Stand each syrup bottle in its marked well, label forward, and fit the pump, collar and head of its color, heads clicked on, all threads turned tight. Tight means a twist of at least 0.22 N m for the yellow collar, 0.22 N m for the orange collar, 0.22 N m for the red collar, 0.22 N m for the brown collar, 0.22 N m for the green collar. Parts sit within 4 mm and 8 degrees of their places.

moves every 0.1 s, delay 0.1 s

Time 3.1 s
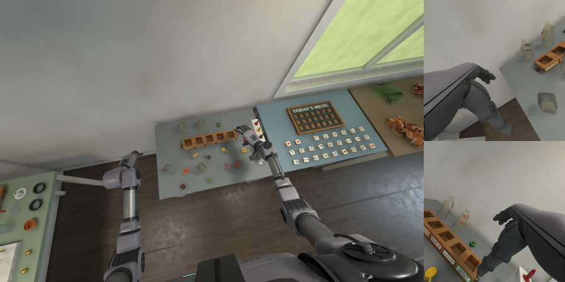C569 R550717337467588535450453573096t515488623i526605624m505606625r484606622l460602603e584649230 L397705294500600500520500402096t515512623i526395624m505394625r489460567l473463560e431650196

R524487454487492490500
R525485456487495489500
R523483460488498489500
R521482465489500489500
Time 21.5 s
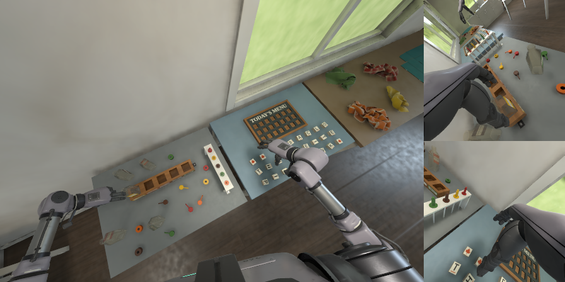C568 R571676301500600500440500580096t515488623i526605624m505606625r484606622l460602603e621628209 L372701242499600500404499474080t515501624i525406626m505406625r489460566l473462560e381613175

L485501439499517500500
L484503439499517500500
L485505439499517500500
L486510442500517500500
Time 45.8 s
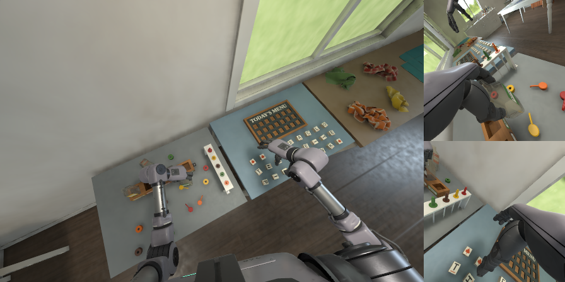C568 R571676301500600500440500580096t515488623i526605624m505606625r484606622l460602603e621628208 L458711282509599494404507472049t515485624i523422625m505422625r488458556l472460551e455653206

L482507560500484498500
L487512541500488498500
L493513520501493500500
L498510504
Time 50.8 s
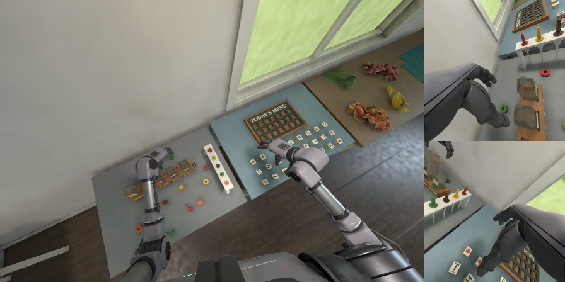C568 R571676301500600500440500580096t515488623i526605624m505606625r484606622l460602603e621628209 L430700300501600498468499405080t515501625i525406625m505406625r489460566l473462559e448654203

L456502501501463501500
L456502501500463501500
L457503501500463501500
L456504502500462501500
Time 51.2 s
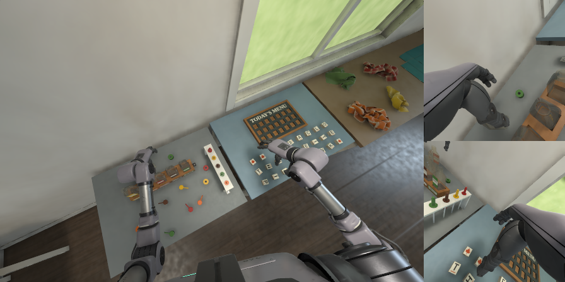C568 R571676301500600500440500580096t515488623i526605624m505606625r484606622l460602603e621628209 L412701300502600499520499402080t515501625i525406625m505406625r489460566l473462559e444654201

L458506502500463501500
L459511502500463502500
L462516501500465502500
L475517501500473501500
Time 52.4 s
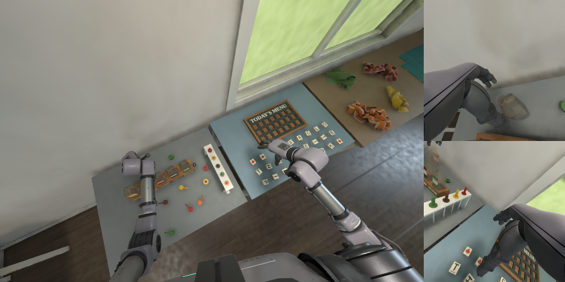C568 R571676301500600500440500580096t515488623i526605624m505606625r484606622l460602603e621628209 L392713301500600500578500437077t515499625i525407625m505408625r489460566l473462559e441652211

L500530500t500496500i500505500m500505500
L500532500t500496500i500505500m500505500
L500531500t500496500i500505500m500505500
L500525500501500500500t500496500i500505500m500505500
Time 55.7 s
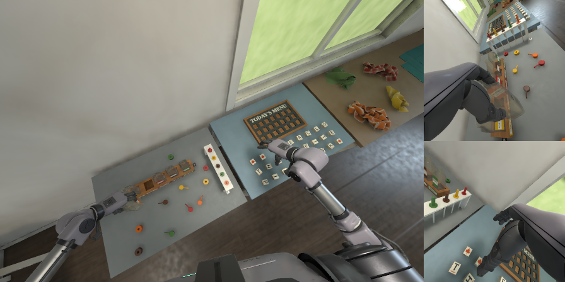C568 R571676301500600500440500580096t515488623i526605624m505606625r484606622l460602603e621628209 L397699237500600494426496433049t515487624i523424625m505423625r488458556l472460551e379600162

L502526439498531500500
L502525442498529500500
L501519455498523500500
L500513470499515500500
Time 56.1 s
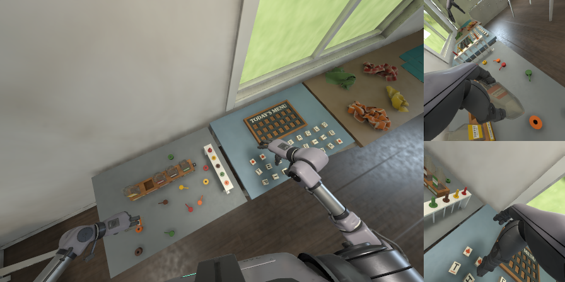C568 R571676301500600500440500580096t515488623i526605624m505606625r484606622l460602603e621628209 L398709215497600493406495466049t515487624i523424625m505423625r488458556l472460551e382602157

L499506485499507501500
Lt504473495r500499500l500499499
hold
hold
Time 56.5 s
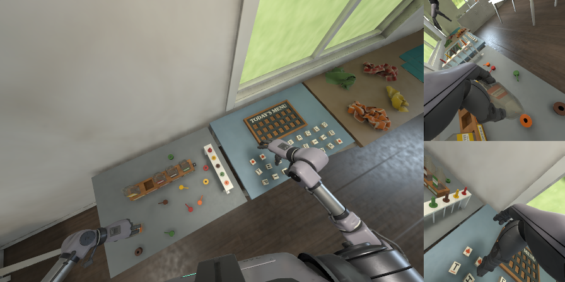C568 R571676301500600500440500580096t515488623i526605624m505606625r484606622l460602603e621628209 L398711211496600493404494473049t516487624i523424625m505424625r488457556l472459551e384603156

B501500499
B504498490
B511495473
Lt501473495 B519492455
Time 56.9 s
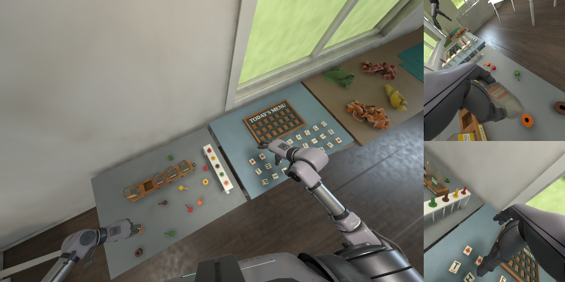C569 R573676300500600500442500582096t515488623i526605624m505606625r484606622l460602603e621628207 L398711214496600493403494474049t517487624i523424625m505424625r488457556l472459550e383603160

B526489441
B528488436
B526488439
B521491450
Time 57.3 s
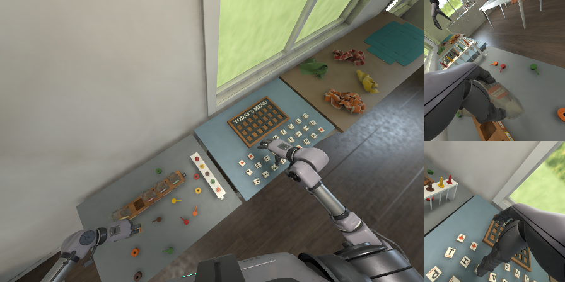C569 R577675301500600500443500582096t515488623i526605624m505606625r484606622l460602603e624627207 L401710218496600493403494476049t516487624i523424625m505424625r488457556l472459550e385602163

B515494466
hold
hold
hold
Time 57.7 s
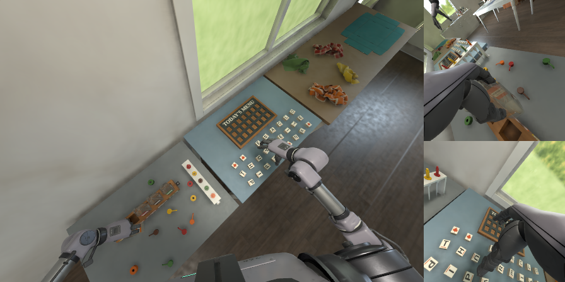C568 R569675299500600500441500580096t515488623i526605624m505606625r484606622l460602603e619628206 L396710210496600493404494473049t516487624i523424625m505424625r488457556l472459550e381602155

hold
hold
hold
L499499500500501500500
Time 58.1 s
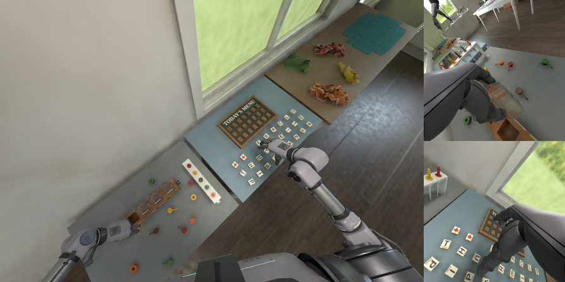C568 R569675299500600500441500581096t515488623i526605624m505606625r484606622l460602603e619628206 L396710210496600493404494473049t516487624i523424625m505424625r488457556l472459550e381602155

L496499503500508500500
L491498506499517500500
L485497511499528501500
L480497514499535501500
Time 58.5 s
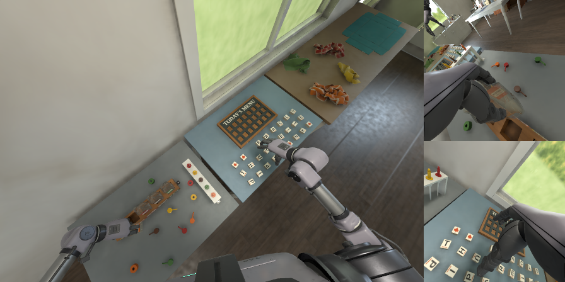C568 R569675299500600500441500581096t515488623i526605624m505606625r484606622l460602603e619628207 L393710213494600493400494495049t516487624i523424625m505424625r488457556l472459550e383608158

L478498515499540502500
L479501515499541502500
L482508512499541502500
L485514510499539502500
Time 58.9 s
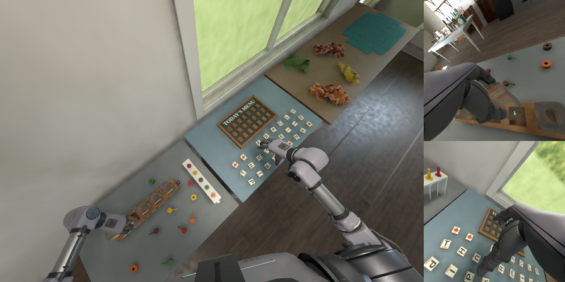C568 R569675299500600500441500581096t515488623i526605624m505606625r484606622l460602603e619628206 L384711218490599498414492550049t516487624i523424625m505424625r488457556l472459550e394627167

L492514506499531502500
L497511503499522502500
L499506500499511501500
hold
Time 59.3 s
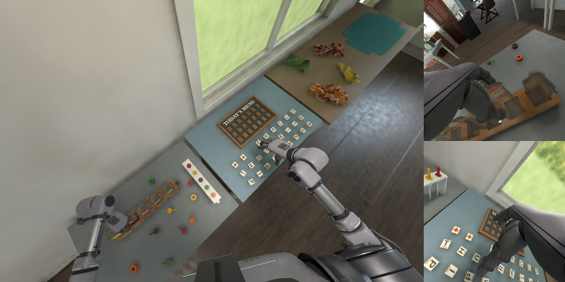C568 R569675299500600500441500581096t515488623i526605624m505606625r484606622l460602603e619628206 L382715220488599501434492575049t516487624i523424625m505424625r488457556l472459550e404637173

hold
hold
hold
hold
hold
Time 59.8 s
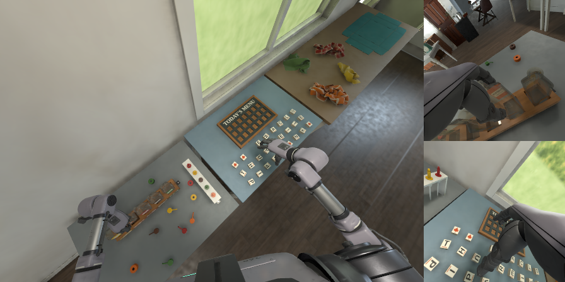C568 R569675299500600500441500581096t515488623i526605624m505606625r484606622l460602603e619628207 L382715220488599500435492575049t516487624i523424625m505424625r488457556l472459550e404638173

L499500499
Lt501473495
hold
hold
L501502499501500500500
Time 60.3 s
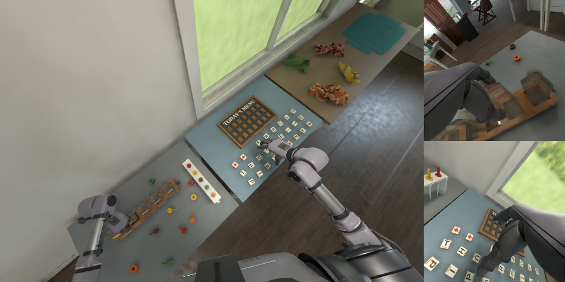C568 R569675299500600500441500581096t515488623i526605624m505606625r484606622l460602603e619628207 L381716220488599500435492575049t515487624i523424625m505424625r488457556l472459550e404637173

L501504498501499500500
L501505498
L501504500
L504502501
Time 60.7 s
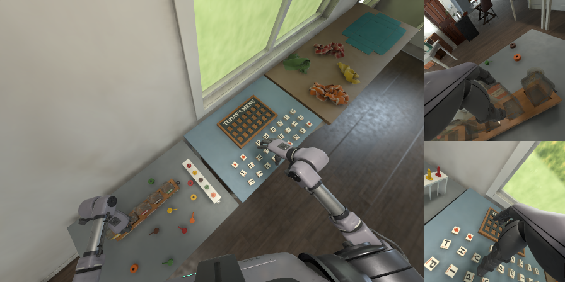C568 R569675299500600500441500581096t515488623i526605624m505606625r484606622l460602603e619628207 L382718219488599501434491574049t515487624i523424625m505424625r488457556l472459550e405638173

L507500500
L505500499500500499500
L500501500500500497500
L494502500499500494500
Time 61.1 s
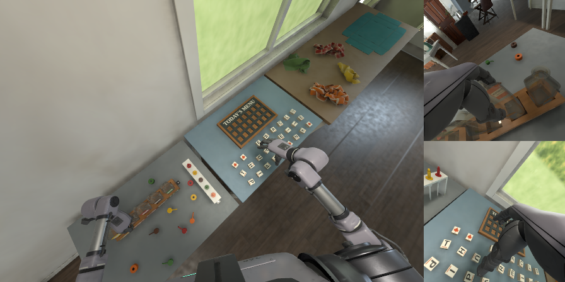C568 R569675299500600500441500581096t515488623i526605624m505606625r484606622l460602603e619628207 L384718219489599501434492574049t515487624i523424625m505424625r488457556l472459550e406638173

L492503500499500492500
L490505500499500493500
L491507500500500494500
L495506501
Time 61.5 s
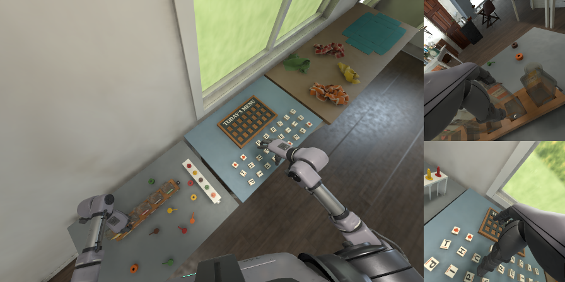C568 R569675299500600500441500581096t515488623i526605624m505606625r484606622l460602603e619628206 L380720219498600500433499575049t515487624i523424625m505424625r488457556l472459550e403638178

hold
hold
hold
L499505500
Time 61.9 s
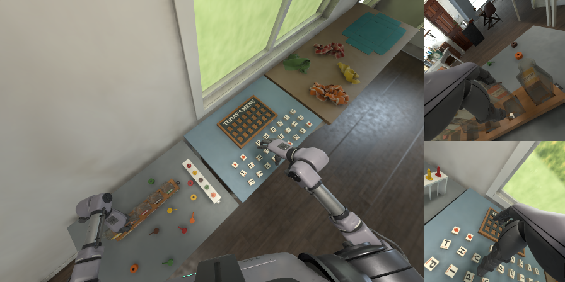C568 R569675299500600500441500581096t515488623i526605624m505606625r484606622l460602603e619628206 L380721220500600501433500575049t515487624i523424625m505424625r488457556l472459550e403638179

L499512500t503473495
L500514500
L499511500
L499506500
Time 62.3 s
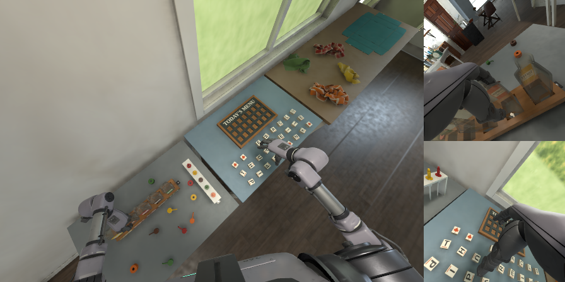C568 R569675299500600500441500581096t515488623i526605624m505606625r484606622l460602603e619628207 L380726220501600501433500574049t515487624i523424625m505424625r488457556l472459550e405641183

hold
hold
hold
Lt501486498i500507499m500507498
L500500500499499500500t499500500i500501500m500501500
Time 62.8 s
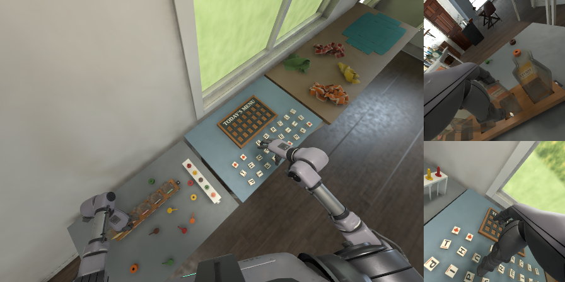C568 R569675299500600500441500581096t515488623i526605624m505606625r484606622l460602603e619628207 L379727220500600500433500575049t515487624i523424625m505424625r488457556l472459550e406641183

L500500500499500500500t500501500i500499500m500499500
L500499500
Lt501500500i500499500m500499500
L500497500i500499500m500499500
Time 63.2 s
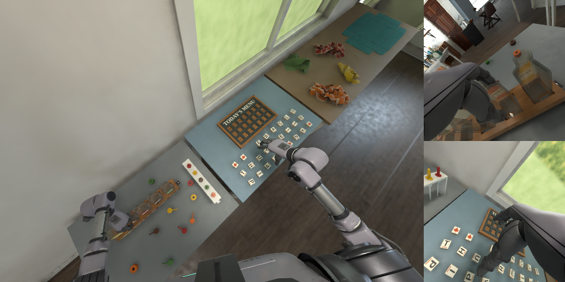C568 R569675299500600500441500581096t515488623i526605624m505606625r484606622l460602603e619628206 L379727220500600500433501575053t515490624i523422625m505422626r488457556l472459550e406641184

L500492500t500504500i500495500m500495500
L500484500t500507500i501492500m500492500r500502504l500502504
L499467500t500508500i501490500m500490500r500501505l501503505
L499452501501499500500t500504500r500501505l501502506
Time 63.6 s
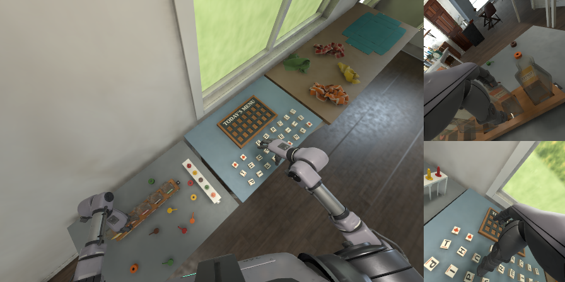C568 R569675299500600500441500581096t515488623i526605624m505606625r484606622l460602603e619628207 L380720220500600500433500574067t515496624i524414626m505414626r488458559l473461554e402638179

L500446505501494500500t500501500r500501505l500501505
L503451513500486499500t500499500r500501505
L507464532500475499500r500501504l500500502
L510476549500465499500t500499500r500501502l500500501
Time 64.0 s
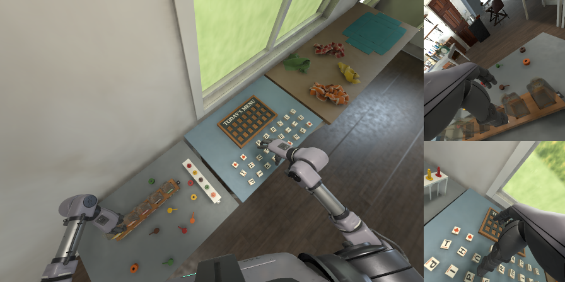C568 R569675299500600500441500581096t515488623i526605624m505606625r484606622l460602603e619628207 L381700225499600500421499561071t515496624i524411626m505411626r489459565l473462559e388624173

L512485561500459499500
L512490562500459499500
L513493563500459499500
L512495564501459500500
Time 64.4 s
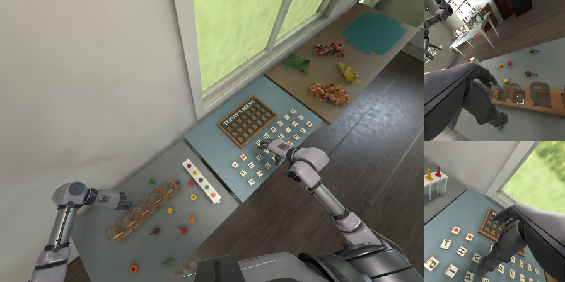C568 R569675299500600500441500581096t515488623i526605624m505606625r484606622l460602603e619628206 L386695250500600499400500509071t515496624i524411626m505411626r489460566l473462559e388627183

L512500564501458500500
L512505559501461500500
L509512544501468500500
L505515524501479500500
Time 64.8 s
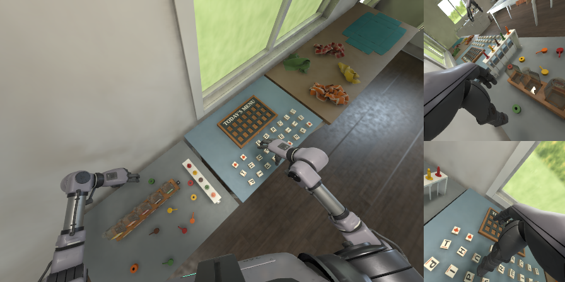C568 R569675299500600500441500581096t515488623i526605624m505606625r484606622l460602603e619628206 L390697272500600499409500458071t515496624i524411626m505411626r489460566l473462559e395635192

L501512509501489500500
hold
hold
hold
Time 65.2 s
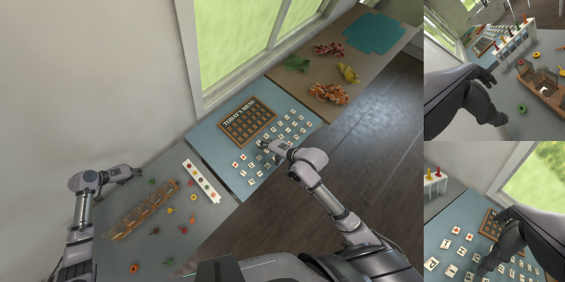C568 R569675299500600500441500581096t515488623i526605624m505606625r484606622l460602603e619628206 L391700275501600500414500449071t515496624i524411626m505411626r489460566l473462559e397636192

B499500500
B496495500
B489487500
B480478500
B471469500
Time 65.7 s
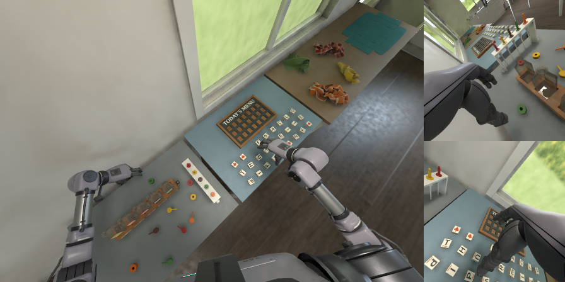C568 R574677299500600500440500580096t515488623i526605624m505606625r484606622l460602603e626630206 L395701274500600500414500449071t515496624i524411626m505411626r489460566l473462559e405638190

B465461500
B460456499
B457452499
B455450499
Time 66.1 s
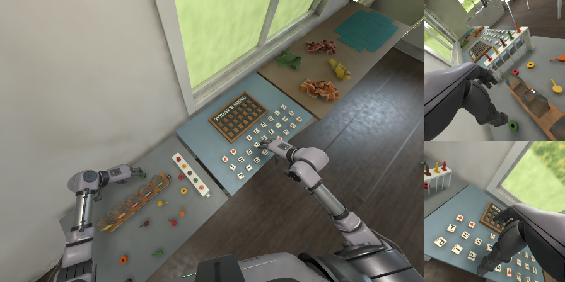C569 R578675296500600500441500581096t515488623i526605624m505606625r484606622l460602603e630627202 L399700273501600500413501450071t515496624i524411626m505411626r489460566l473462559e409636188

B455450500
B456451500
B459455500
B464460499
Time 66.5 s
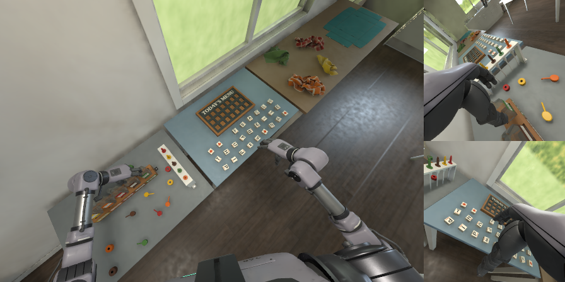C569 R579674298500600500440500580096t515488623i526605624m505606625r484606622l460602603e633626205 L401699272500600500414500448071t515496624i524411626m505411626r489460566l473462559e411635188

B471468499
B478476500
B486485500
hold
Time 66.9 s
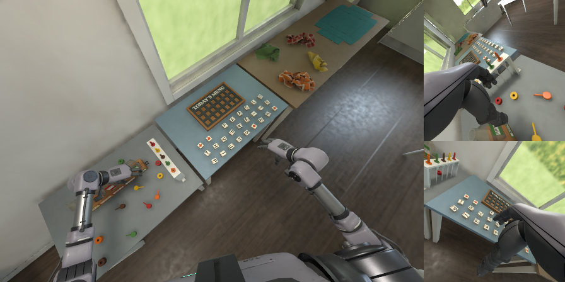C569 R571676299500600500440500580096t515488623i526605624m505606625r484606622l460602603e622628206 L393701273500600500414500449071t515496624i524411626m505411626r489460566l473462559e401637190

hold
hold
hold
hold
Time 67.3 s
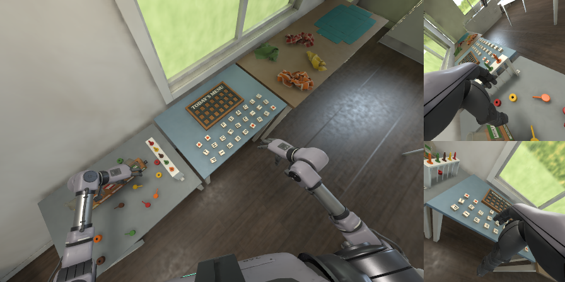C568 R573673298500600500440500580096t515488623i526605624m505606625r484606622l460602603e623625206 L394697272500600500414500449071t515496624i524411626m505411626r489460566l473462559e402634190

hold
L501499508500497500500t500498500i500502500m500502500
L504497519500493500500t500494500i500505500m500506500
L508494538500487500500t500491500i499508500m500509500
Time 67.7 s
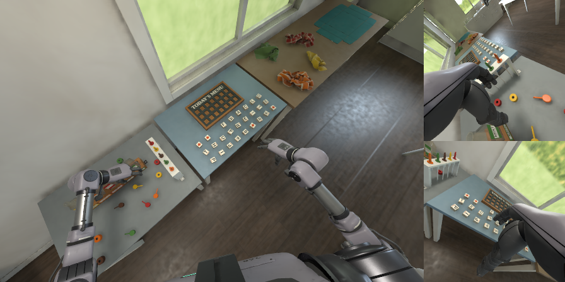C569 R573673298500600500440500580096t515488623i526605624m505606625r484606622l460602603e623625206 L395697276501600500416500445066t515494624i524413626m505413626r489460566l473462559e403635192

L510491553500482500500t500489500i499510500m500510500
L512490562500479500500t500489500i499511500m500510500
L512490561500478501500t500490500i499511500m500506500
L513491561500478501500t500496500i500505500m500506500
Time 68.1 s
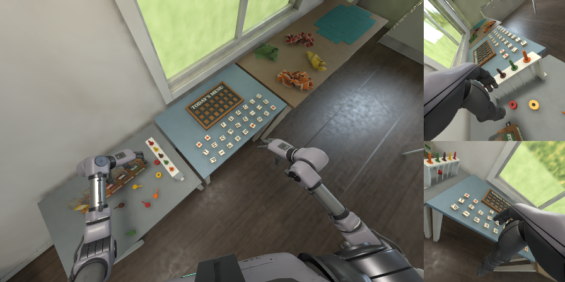C568 R573673298500600500440500580096t515488623i526605624m505606625r484606622l460602603e623625206 L399693299501600500435500424041t515481624i523426626m505425626r489460566l473462559e414640209

L512492561501478501500t500498500i500503500m500505500
L512498562501478501500t500501500m500501500
L511505556500479501500t500494499i500505499m500503499
L509511539500484501500t500499500i500501500m500501500
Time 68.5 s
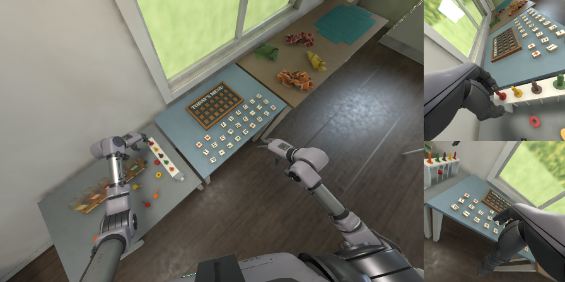C568 R573673298500600500440500580096t515488623i526605624m505606625r484606622l460602603e623625206 L404692323501600500461500408035t515479624i523430625m505429625r489460566l473462559e427638230

L503512518501491501500t500498500i500501500m500502500
L500510504i500498500m500499500
Lm500499500
L500501500m500499500
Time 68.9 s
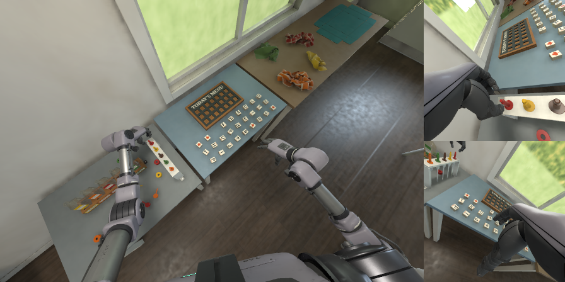C569 R573673298500600500440500580096t515488623i526605624m505606625r484606622l460602603e623625206 L405696328500600500468501405033t515477624i523430625m505429625r489460566l473462559e430637234

hold
Lm500501500
hold
L499503500t500497500i500503500m500504500
L499508500499499500500t500495500i500504500m500505500
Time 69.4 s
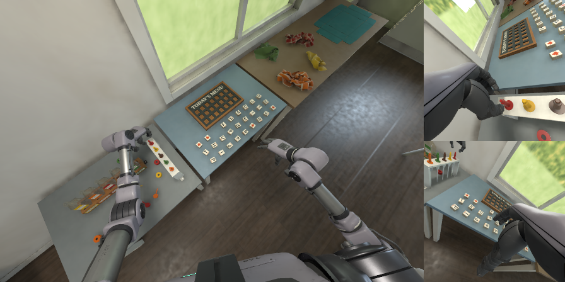C569 R573673298500600500440500580096t515488623i526605624m505606625r484606622l460602603e623625206 L405696328500600501468501405032t515477624i523429625m505430625r489460566l473462559e430637234

L499513500i500504500m500505500
L500516501t500496500i500504500m500505500
L499518500t500496500i500504500m500505500
L500519500t500496500i500504500m500505500
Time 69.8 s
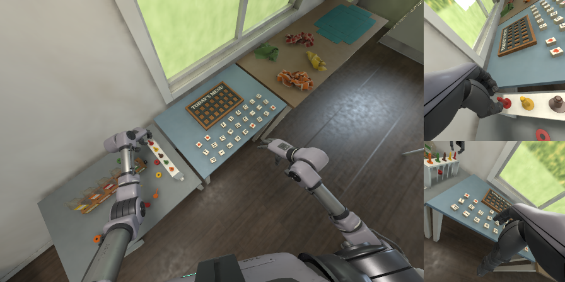C568 R573673298500600500440500580096t515488623i526605624m505606625r484606622l460602603e623625206 L405702328500600500469500405021t515471624i522435625m505436625r489460566l473462559e430636236

L500517500t500496500i500504500m500505500
L501513500t500496500i500504500m500505500
L500508500t500496500i500504500m500505500
Lt500496500i500504500m500506500
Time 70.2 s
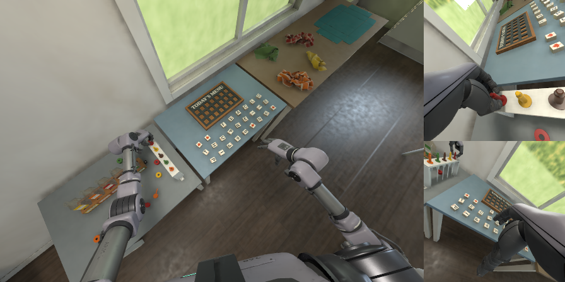C569 R573673298500600500440500580096t515488623i526605624m505606625r484606622l460602603e623625206 L405708328500600500469500405011t515466624i522440625m505443626r489460566l473462559e430635238

Lt499496500i500505500m500506500
Lt499500500i500505500m500502500
Lt500496498i500501499m500502498
Lt501490496i500502498m500504497r500500498l500500499
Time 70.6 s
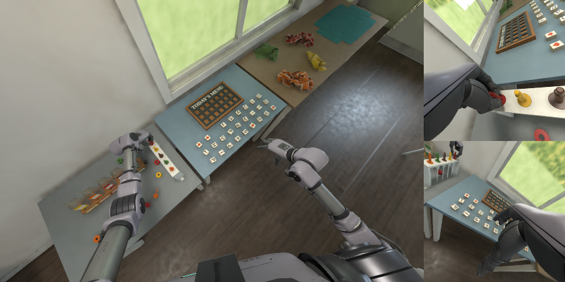C569 R573673298500600500440500580096t515488623i526605624m505606625r484606622l460602603e623625206 L405708328500600500469500405006t515466625i521443626m505447626r489460566l473462559e430635238

L500497500t502484495i500504498m500506497r500500497l500500497
L500490500i499507498m500506497r500500497
L499476500t501488496i499508497r500500497
L499461500i499510496r500500497l500500498
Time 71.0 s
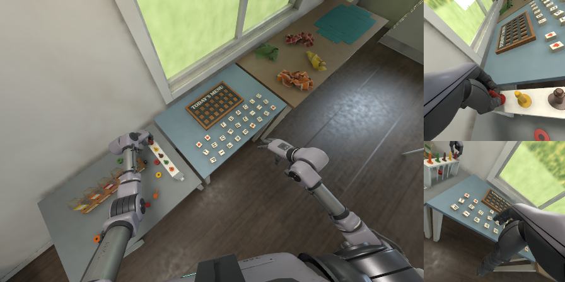C569 R573673298500600500440500580096t515488623i526605624m505606625r484606622l460602603e623625206 L405706328500600500469500405002t515461623i522441626m505449624r489460563l473462556e430636236

L499447501i499511496m500503499r500500497l500500498
L500438500r500499497l500500498
L500434500500500500500r500499497l500499498
L500437500
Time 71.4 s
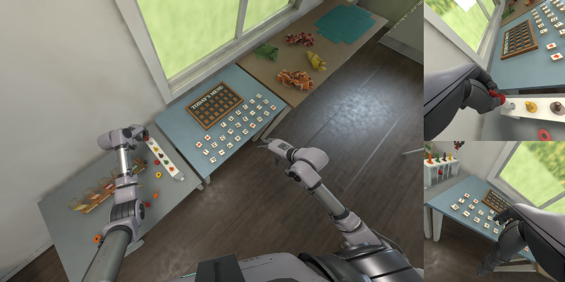C569 R573673298500600500440500580096t515488623i526605624m505606625r484606622l460602603e623625206 L405683328500600500469500405001t515462623i521441625m505450624r488459559l473462554e428637233

L495444496500496500500t502488496m500502499r500499498l500499498
L486454488500488500500
L473468476499480499500
L461479465500473499500r500499499l500499499
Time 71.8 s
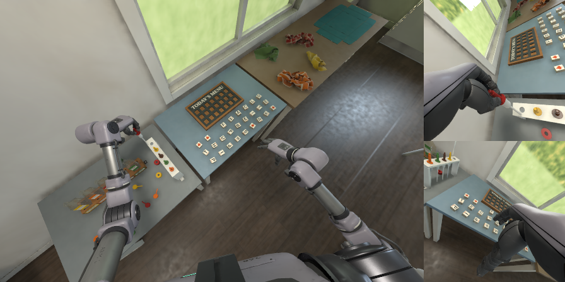C568 R573673298500600500440500580096t515488623i526605624m505606625r484606622l460602603e623625206 L401662325499600501480501402001t516462624i521441625m505450624r488458556l473461552e423637229

L452487458500469500500
L450492455501468500500
L450494456501468500500
L450494456501468500500
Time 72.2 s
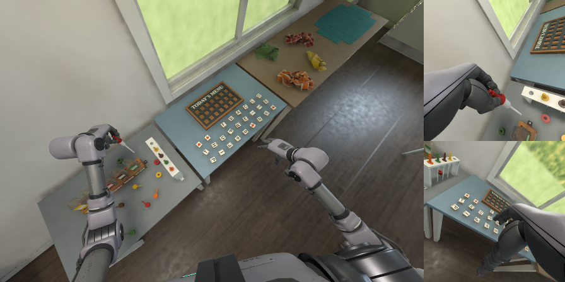C569 R573672298500600500440500580096t515488623i526605624m505606625r484606622l460602603e623625206 L382656308500600501523501403001t516462624i521441625m505450624r488457556l472460551e408636208

L451495456500469500500
L451495456500469500500t501491497i499510497m500500501
L450495455500468500500t501492498i499509497m500499501
L450495455501468501500t501493498
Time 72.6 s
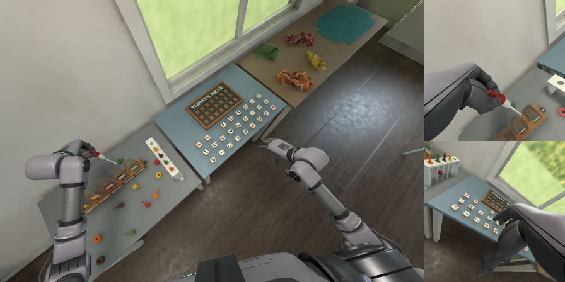C569 R573673298500600500440500580096t515488623i526605624m505606625r484606622l460602603e623625206 L362654289499600501563502422001t515462624i521441626m505450625r488457556l472460551e392625189

L450499456500468501500
L451506456500468501500t501491497
L462512466500473501500
L478515479500481501500t501490496i499510496m500501499
